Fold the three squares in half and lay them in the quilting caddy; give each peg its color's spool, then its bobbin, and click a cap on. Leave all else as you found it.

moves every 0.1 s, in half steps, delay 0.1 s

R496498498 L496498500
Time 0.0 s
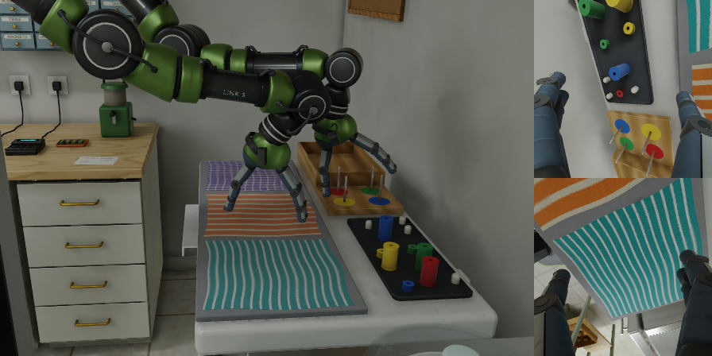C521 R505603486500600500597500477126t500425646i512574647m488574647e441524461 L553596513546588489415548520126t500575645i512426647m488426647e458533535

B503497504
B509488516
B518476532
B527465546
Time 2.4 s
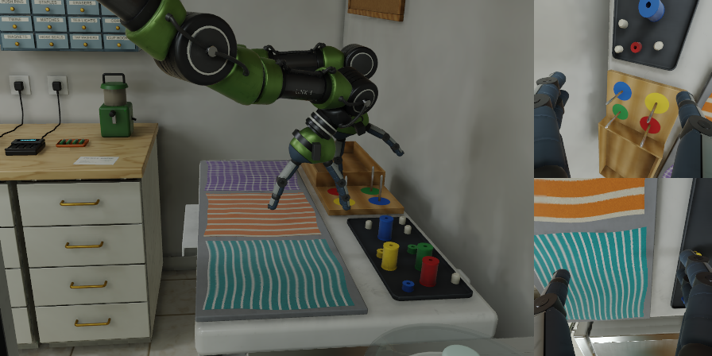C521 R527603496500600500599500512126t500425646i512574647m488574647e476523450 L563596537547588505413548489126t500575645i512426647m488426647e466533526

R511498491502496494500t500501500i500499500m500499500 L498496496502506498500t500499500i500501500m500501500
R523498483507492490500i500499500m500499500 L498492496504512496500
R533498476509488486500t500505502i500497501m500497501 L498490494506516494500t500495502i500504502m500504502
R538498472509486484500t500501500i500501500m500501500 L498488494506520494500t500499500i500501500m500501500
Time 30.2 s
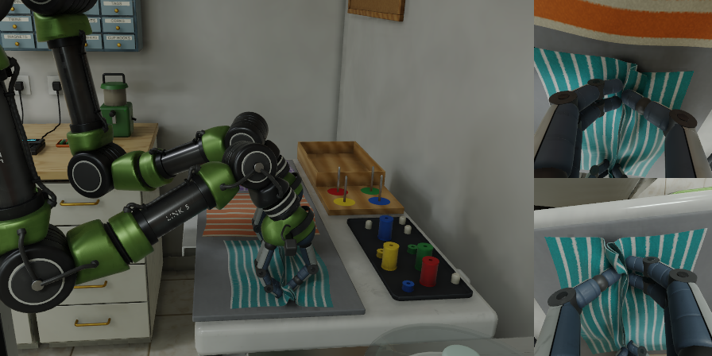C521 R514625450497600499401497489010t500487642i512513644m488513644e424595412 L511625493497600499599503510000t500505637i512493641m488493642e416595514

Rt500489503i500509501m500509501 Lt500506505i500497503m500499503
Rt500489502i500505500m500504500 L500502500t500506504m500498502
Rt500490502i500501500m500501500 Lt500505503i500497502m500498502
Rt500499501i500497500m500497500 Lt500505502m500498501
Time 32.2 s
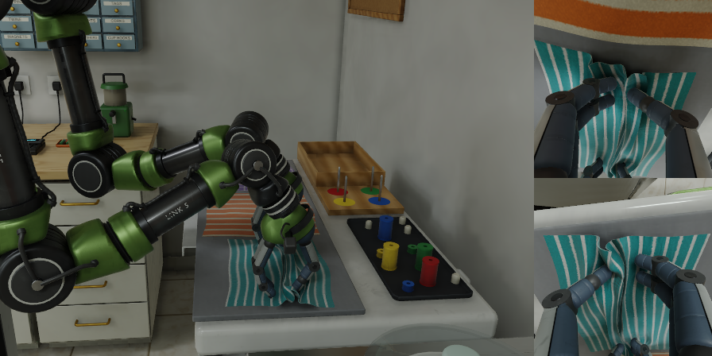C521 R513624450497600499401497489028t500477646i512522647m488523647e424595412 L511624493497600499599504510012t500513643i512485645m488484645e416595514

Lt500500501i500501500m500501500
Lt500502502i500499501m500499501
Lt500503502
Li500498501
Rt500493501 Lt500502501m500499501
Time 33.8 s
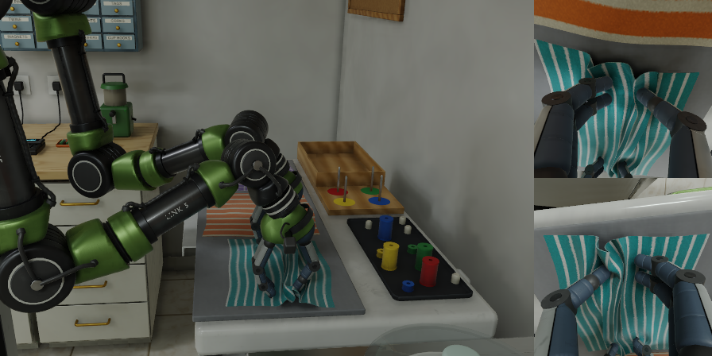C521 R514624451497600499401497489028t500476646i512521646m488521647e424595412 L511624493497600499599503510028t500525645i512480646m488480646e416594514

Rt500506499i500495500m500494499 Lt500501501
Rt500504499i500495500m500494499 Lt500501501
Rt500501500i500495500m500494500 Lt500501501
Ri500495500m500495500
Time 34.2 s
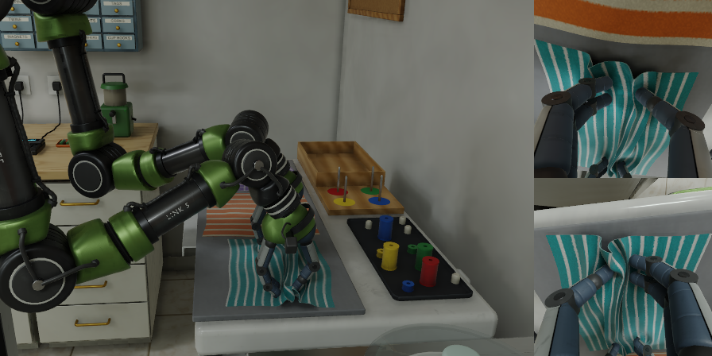C521 R514624451498600499401498489017t500480646i512515647m488513646e424595413 L511624493497600499599503510027t500524646i512479646m488480646e416594514

Ri500495500m500496500 Lt500500501
Ri500495500m500495500
Ri500495500m500495500 Lt500499500
Ri500495500m500495500
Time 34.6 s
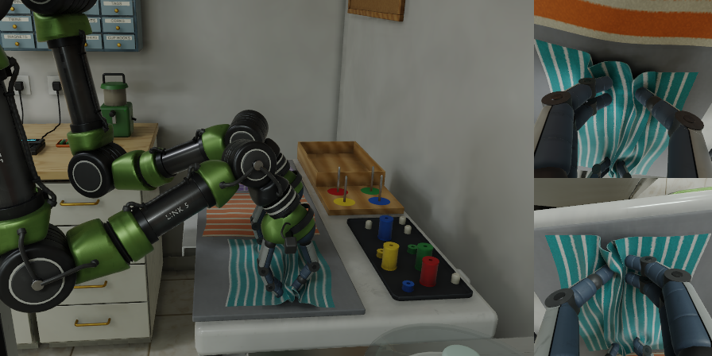C521 R514624451498600499401497489012t500480646i512510647m488508647e424595412 L511624493497600499599503510027t500524646i512479646m488480646e416594514

Ri500495500m500495500
Ri500494500m500495500
Ri500494500 Lt500499499
Rt500512496i500491496m500492496
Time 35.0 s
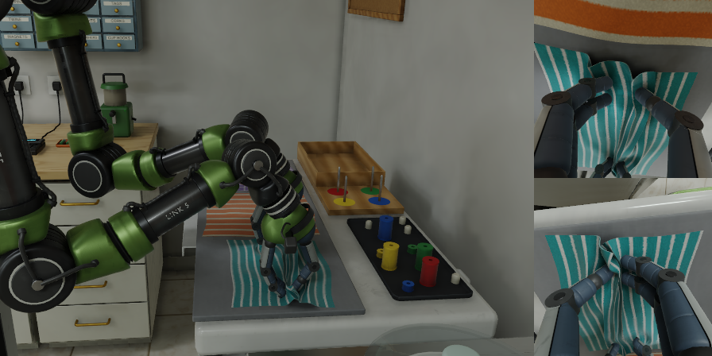C521 R514624451497600499401497489007t500480646i512505647m488503647e424595412 L511624493497600499599503510027t500523646i512479646m488480646e416594514

Rt500525488i500481489m500483490
Rt500535480i500474483m500476484 Lt500499500
Rm500476484
hold
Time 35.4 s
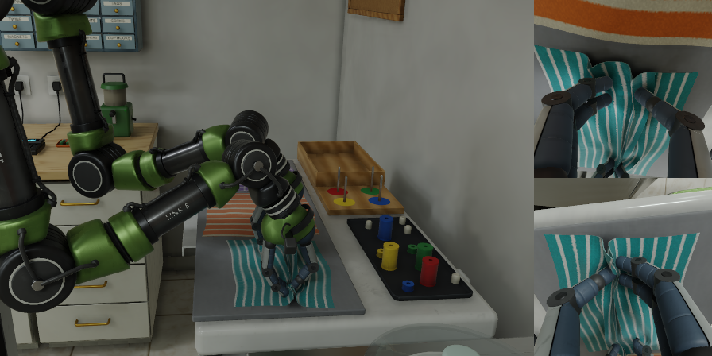C521 R514624451497600499401497489000t500484644i512499645m488500646e424595412 L511624493497600499599503510026t500523645i512479646m488480646e416595514

Lt500499500
hold
hold
hold
Lt500498500
hold
hold
hold
hold
hold
hold
hold
hold
hold
Lt500500501
hold
hold
hold
Lt500500499
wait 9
Lt500501501
hold
hold
hold
hold
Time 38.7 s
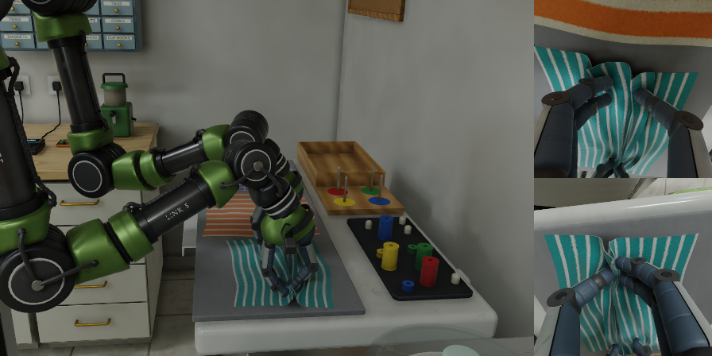C521 R514624451497600499401497489000t500485644i512499645m488500646e424595412 L511624493497600499599503510026t500522646i512479646m488480646e416594514

hold
L498500500
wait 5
R498502500500500502500t500529484i500481488m500478486 L498496500500500498500t500503500i500497500m500497500
R498502500500502506500t500519493i500494495m500492494 L498494500502500498500t500505500i500496500m500495500
Rt500505500i500510501m500509500 L498488500t500506500
Rt500500502i500515502m500514501 L498482500i500496500m500496500
R498504500500500500500t500494502i500518502m500518501 L498478500t500502500
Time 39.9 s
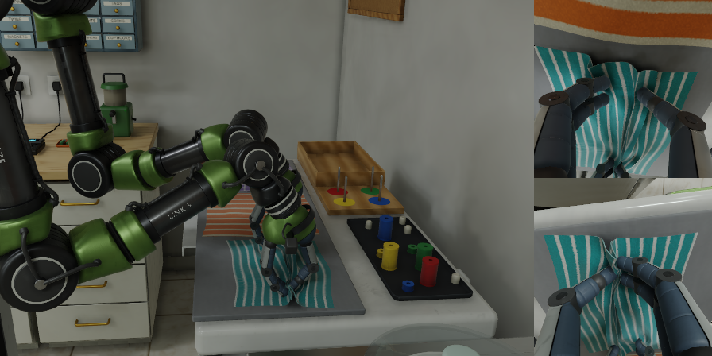C521 R514624451495600499401495490000t500486644i512502645m488503646e425595413 L511623493497600500599503510033t500526646i512476646m488476646e416595514

Rt500495502i500511501m500511501 L500476500t500502500i500496500m500496500
Rt500489501i500509500m500509500 L502478500m500497500
R500502500502500498500t500489502i500503500m500503500 L508480500t500503500i500496500m500496500
Rt500484502i500505500m500505500 L514484501t500503500m500497500
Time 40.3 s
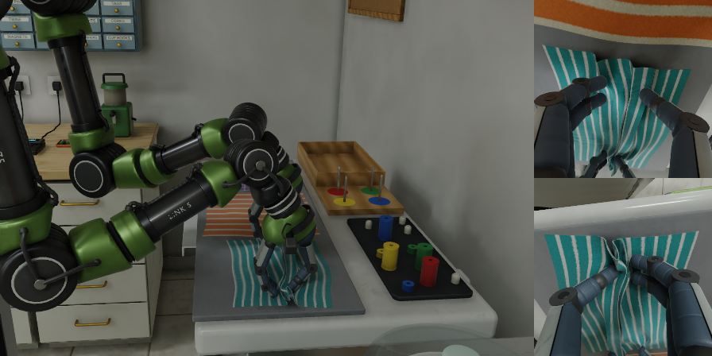C521 R513624451495600499401495490015t500486644i512518647m488518646e425595413 L511620493497600500599503510040t500529646i512472646m488472647e417594514

R500502500t500484502 L518488501t500504500i500496500m500496500
R500502500500500498500t500482502i500505500m500505500 L522494503i500496500
R500504500t500484501i500504500m500504500 L522496503i500497500
Rt500483501i500505500m500505500 L522500503
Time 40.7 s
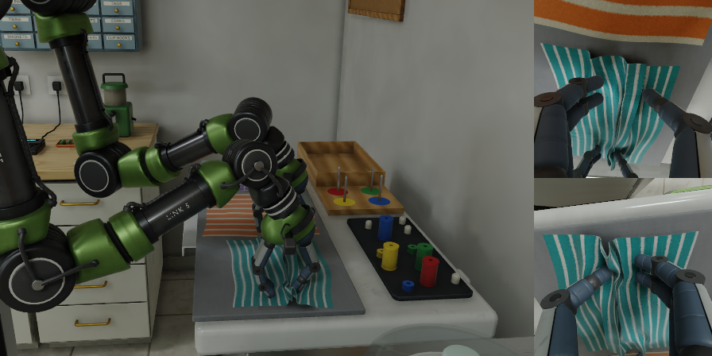C521 R513624450496600500401496490029t500476645i512522647m488523647e425595413 L514617494497600500599503510047t500533646i512469646m488468647e421594513

Rt500484501i500505500m500505500 L518502503t500501500m500499500
Rt500484501i500505500m500505500 L512502501
R502504500500500500500t500484501i500506500m500506500
hold
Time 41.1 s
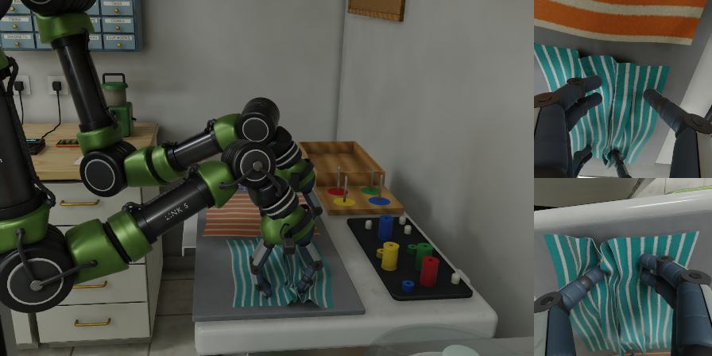C521 R513624450497600500401497490046t500465645i512529647m488529647e424595412 L517618494497600500599503510049t500534646i512467646m488467647e424593513

R500504500t500485500i500506500m500506500 L500498500
R500504500500500500500
Rt500487500i500506500m500506500
Ri500504500m500504500
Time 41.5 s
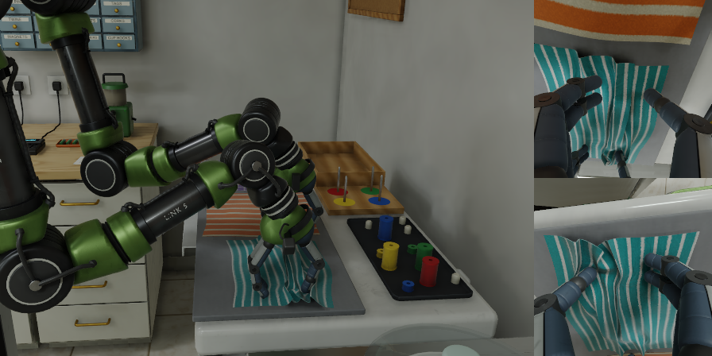C521 R513624450498600500401498490059t500458645i512534647m488534647e424595412 L517618494497600500599503510049t500534646i512467646m488467647e424593513

R502504500500500500500t500490500i500505500m500505500
hold
Rt500491500i500505500m500505500
Ri500504500
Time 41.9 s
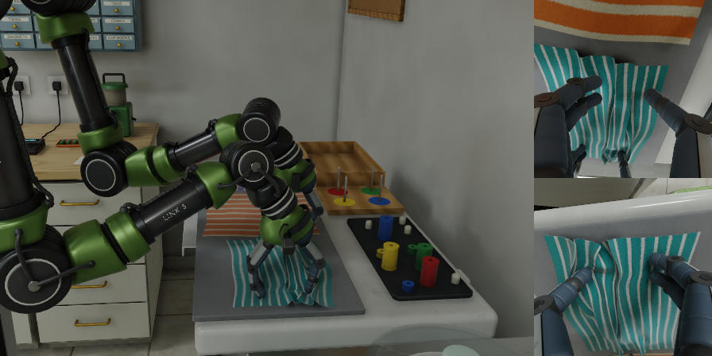C521 R513624450498600500401498490069t500453645i512539647m488539647e424595412 L517618494497600500599503510049t500534646i512467646m488467647e424593513

R500502500t500490500i500506500m500506500
Rt500491500m500504500
Rt500490500i500506500m500506500
Ri500504500m500504500
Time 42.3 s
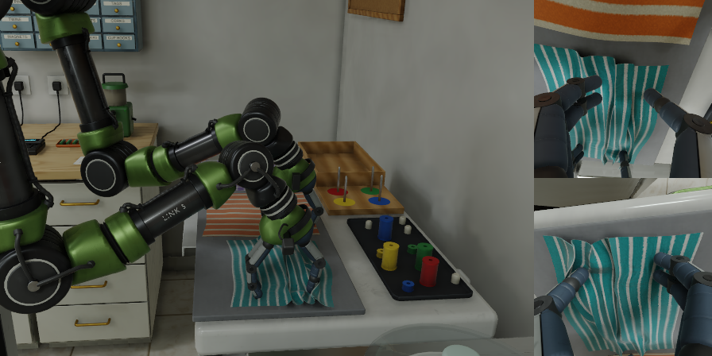C521 R513624450498600500401498490080t500448645i512545647m488545647e423595412 L517618494497600500599503510049t500534646i512467646m488467647e424593513

Rt500493500
R502504500500500500500t500495500
Rt500497500
Rt500498500
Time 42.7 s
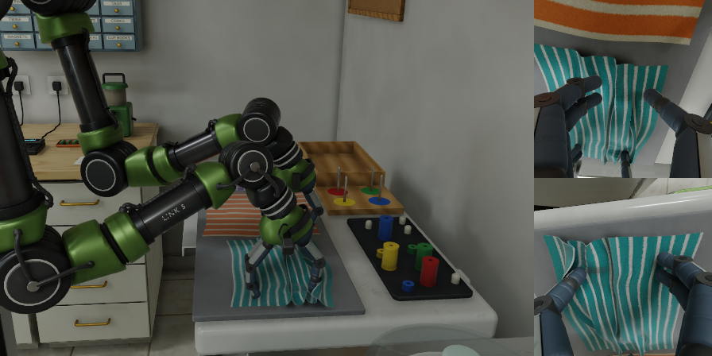C521 R513624450499600500401499490084t500446646i512548647m488548647e423595412 L517618494497600500599503510049t500534646i512467646m488467647e424593513

Rt500499500i500498500m500498500
Rt500512500i500490500m500490500
Rt500523499i500482499m500482499
R500502500t500527497i500480498m500480498
Rt500521497i500484498
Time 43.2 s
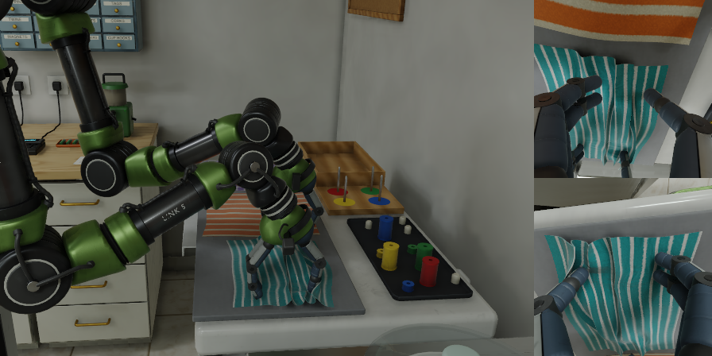C521 R514624450499600500401499490072t500452646i512542647m488541647e423595412 L518618494497600500599503510049t500534646i512467646m488467647e424593513

Rt500514498i500489499m500490499
Ri500492500m500493500
Rt500503501
Rt500501501
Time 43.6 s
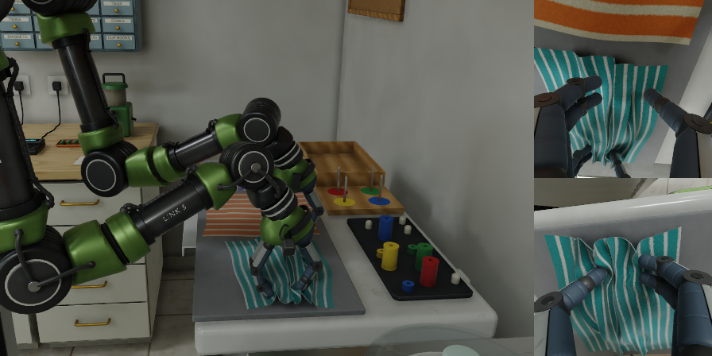C521 R513625450499600500401498490035t500472643i512524645m488525645e423595412 L517618494497600500599503510049t500534646i512467646m488467647e424593513

Rt500500501i500499501m500498501
hold
Rt500499501
hold
Lt500499500i500501500m500501500
R500500500 L500500500
R500494500500498500500 L504500500
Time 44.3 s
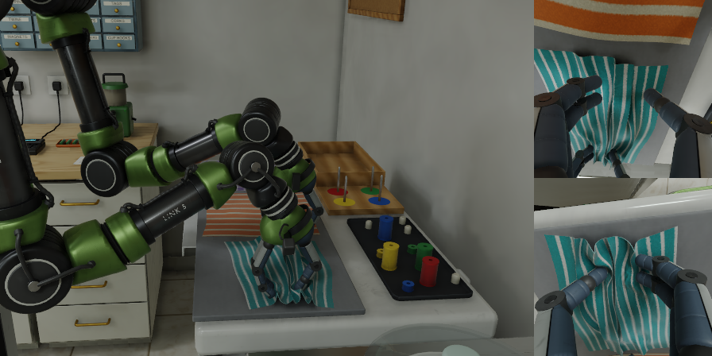C521 R514624450499600500401499490033t500472644i512523646m488522646e423595412 L517618494497600500599503510049t500534646i512467646m488467647e424593513

R500486500500496500500 L510500501
R500476500 L514500503500500498500t500499500
R500466500 L516500503t500497499i500502500m500502500
R502462500i500504501m500504501 L516500503t500493498i500505499m500505499
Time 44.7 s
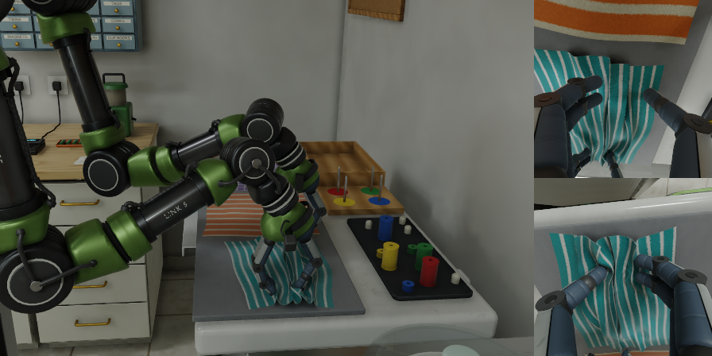C521 R514621450498600500401498488034t500472645i512523646m488522646e424595412 L520618494498600500599502510047t500532646i512468646m488468647e425593512

R508466500t500492501i500513501m500513501 L518500503t500496499i500502500m500503500
R514478499t500489501i500515501m500515501 L518500503t500491498i500507499m500507499
R522490499t500493501i500509500m500509500 L520502503500498498500t500500501i500501500m500501500
R526498497t500497500 L522502503t500502501i500500501
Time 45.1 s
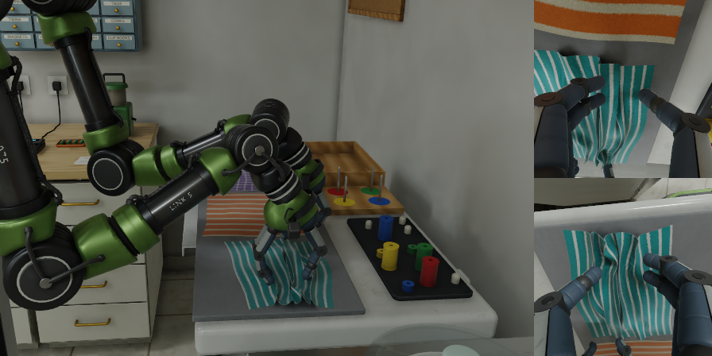C521 R515617450499600500401499488053t500464646i512534647m488534647e427595413 L523618495498600500599502510036t500526644i512473646m488473646e427592512

R532502496t500499499i500502499m500502499 L522500503i500499501
R534504494t500501500i500499500m500499500 L522500503t500501501m500500501
R538506494t500503499i500497499m500497499 L522502503t500498500i500502500m500501500
R538506496t500508499i500493499m500493499 L522502503t500493499i500505499m500504500
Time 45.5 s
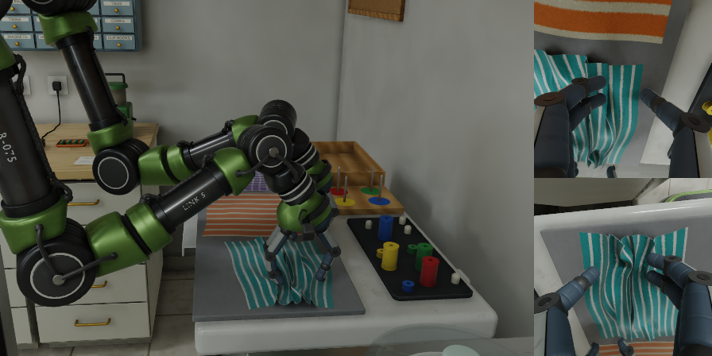C521 R521618450498600500401498488055t500463645i512536647m488535647e431594415 L527619495499600500599501511039t500528645i512472647m488473646e430591512

R540504496t500502500i500498500m500498500 L522500503500500498500t500497500i500503500m500502500
R540506494t500513498i500490499m500490499 L522500503t500500501i500501500m500500501
R540504494t500503501i500497501m500497501 L520500503m500500501
R540504494t500509498i500493499m500493499 L520500503500498498500t500501500i500501500m500501500
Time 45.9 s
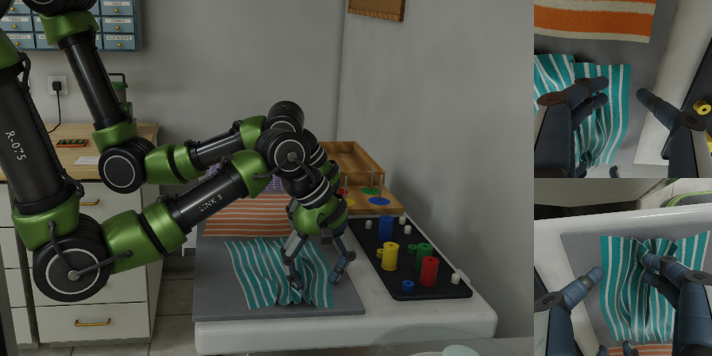C521 R528619449498600500401498488040t500472645i512529646m488528646e436593416 L531619496499600500599501511034t500525646i512475646m488474647e433590511

R538504494t500515495i500487497m500487497 L518500503
R534504496t500503500i500497500m500497500 L516500503
R530504496t500508499i500493499m500493499 L514502503t500499500m500501500
R526502497t500493504i500504502m500504502 L512500503
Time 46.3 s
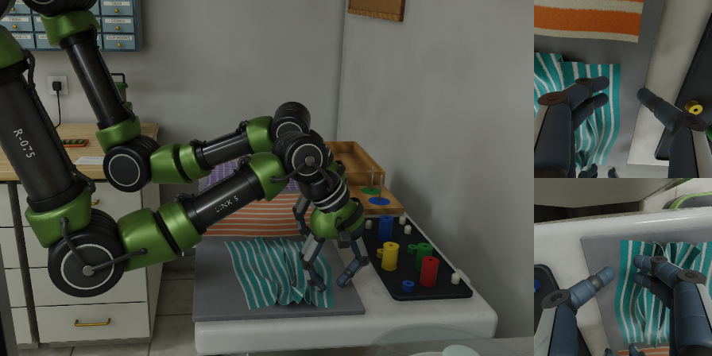C521 R535620448498600500401498488022t500481643i512521645m488520645e441592418 L534619496500600500599500512033t500526645i512476646m488475647e435590511

R518502497 L510500503
R510500499
hold
L498498500
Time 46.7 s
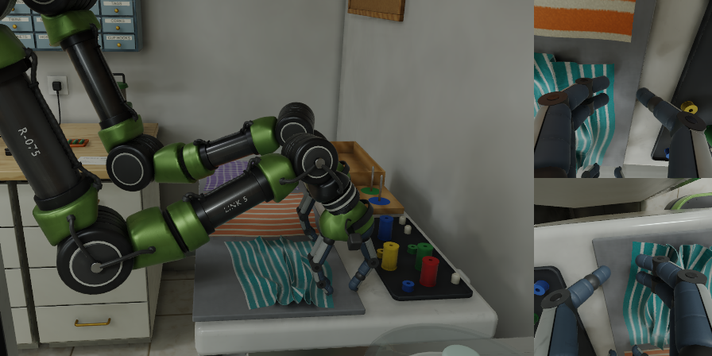C521 R538620448498600500401498488030t500476646i512523646m488523646e444591418 L536620497500600500599500512032t500525646i512476646m488476647e437589511

Rm500501500
hold
R498500500500500498500 L498500500
R496506498 L500510500
R494512498502500496500 L500518502
R494516498 L500522502
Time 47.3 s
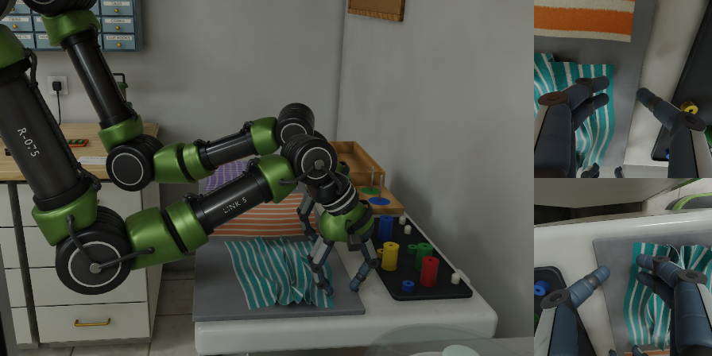C521 R538621448499600500401499488031t500476646i512523646m488524647e443591418 L536620497500600500599500512032t500525646i512476646m488476647e437589511

R496516500 L500518502
R498514500 L500514500
R498510500 L498510500
R498506500
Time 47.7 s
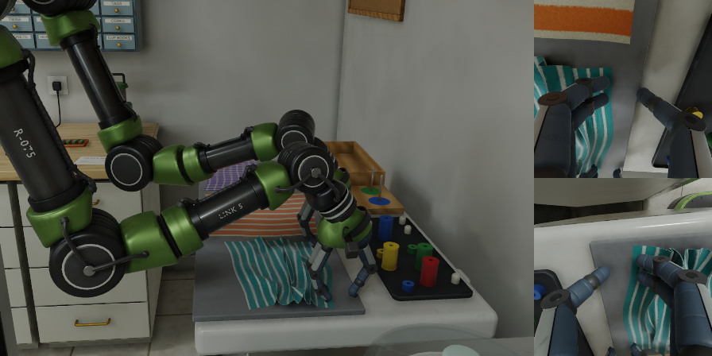C521 R538624448500600501401500488031t500476646i512523646m488524647e441592417 L536624497500600500599500512032t500525646i512476646m488476647e436589511

R498504500 L498502500
R500502500 L500500500
R504502500 L502500500
R510502501 L506500500
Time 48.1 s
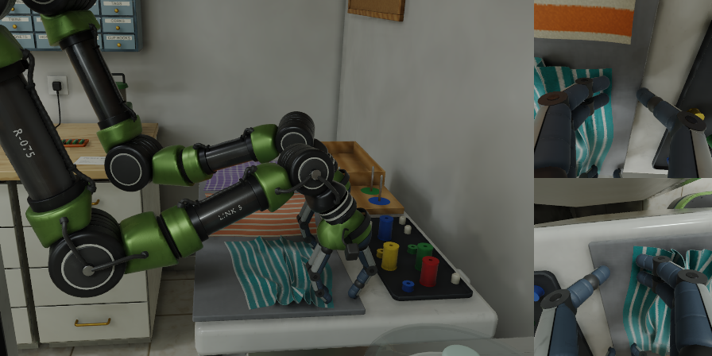C521 R538624448500600501401500488031t500475646i512524646m488524646e441592417 L536624497500600500599500512032t500525646i512476646m488476647e436589511

R514502501t500499499 L510500501
R518502503 L512500501
R520502503 L514500503
R522502503i500495500 L514500503
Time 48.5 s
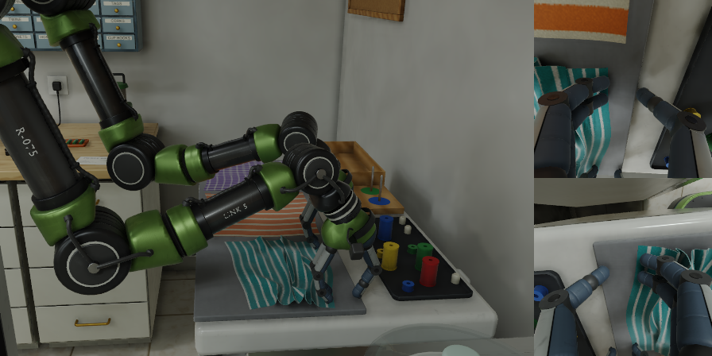C521 R540624448500600500401500488035t500475645i512529647m488524647e443591418 L538624497500600500599500512032t500525646i512476646m488475647e438589511

R520502501i500494499 L514500503m500502499
R518502501i500492499 L512500501
R516502501t500500501i500491499 L510500501m500503499
R512502503i500490499 L506500500
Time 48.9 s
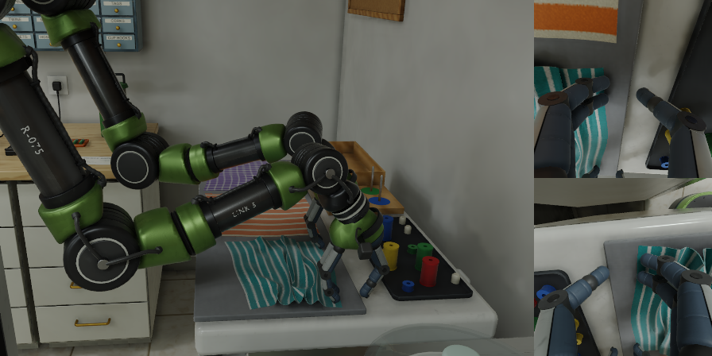C521 R543624448500600500401500488035t500475645i512528647m488524647e446590419 L540624498500600500599500512032t500525646i512476646m488476646e440588511

R508502500i500491499 L504498500m500502500
R504498500 L500494500
R500494500i500492499 L500492500
R498490500i500495499 L496490500m500499500
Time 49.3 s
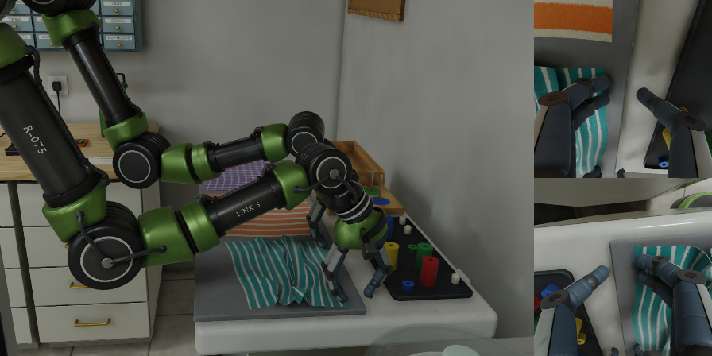C521 R544624448500600500401500488031t500474646i512521646m488524647e448590419 L541624498500600500599500512031t500525646i512476646m488477646e441587511

R494488500i500501500 L494488500
Ri500505500
Ri500505501
hold
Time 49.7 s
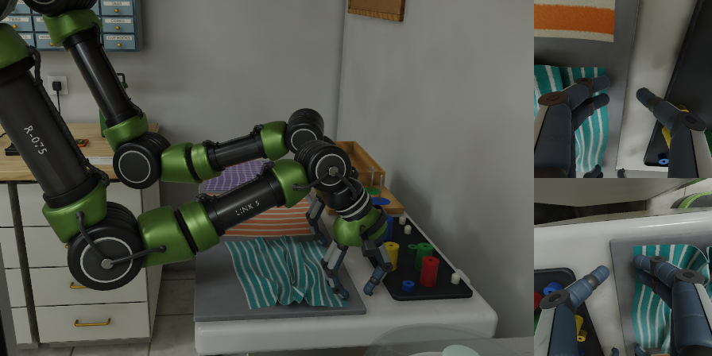C521 R544623448500600501401500488031t500474646i512521646m488524647e447590419 L541623498500600500599500512032t500525646i512476646m488476646e440588511

hold
R494496500498500504500i500501500 L492496500498500502500
R486492499498500506500 L484494497498500506500
R474492499498500506500 L470494496
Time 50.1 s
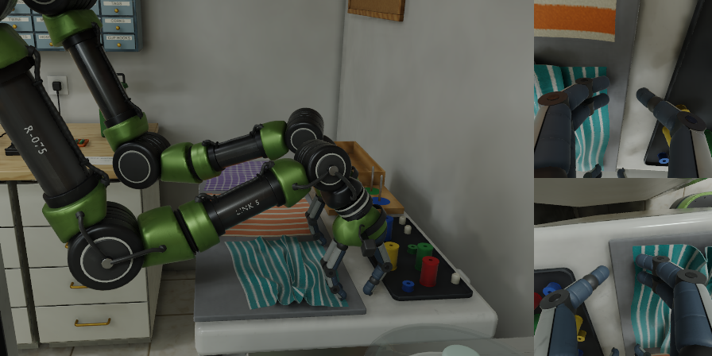C521 R544623448499600500401499488032t500474646i512523647m488524647e447590419 L540622498499600500599501512032t500525646i512476646m488476646e440588511

R466494496 L460496496
R458498496 L452498493
R456500496 L452500493
R464504496 L458504496
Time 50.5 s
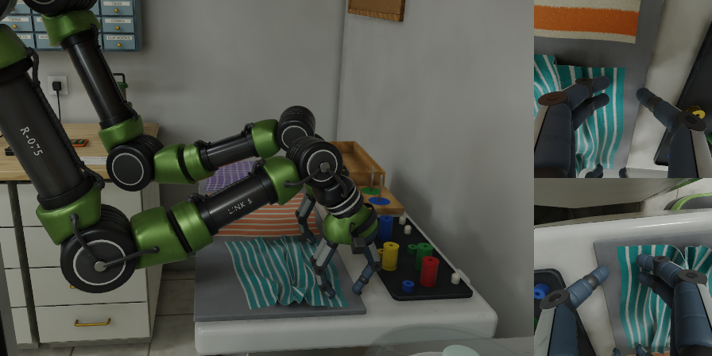C521 R538622448497600499401497488033t500474646i512524647m488524647e445591418 L534622497497600499599503512032t500525646i512476646m488476646e437589511

R472508496 L470508496
R484510497 L482510499
R492510500 L492510500
R498508500 L496510500
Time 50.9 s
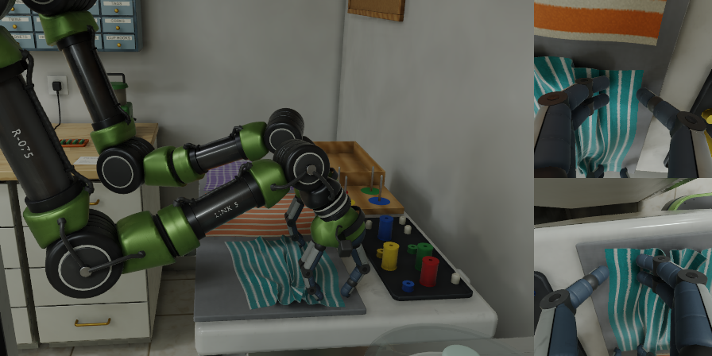C521 R534623447497600499401497488032t500474646i512524647m488524647e440592417 L529623496497600499599503512032t500525646i512476646m488476646e432591512

R498506500
L498504500
hold
hold
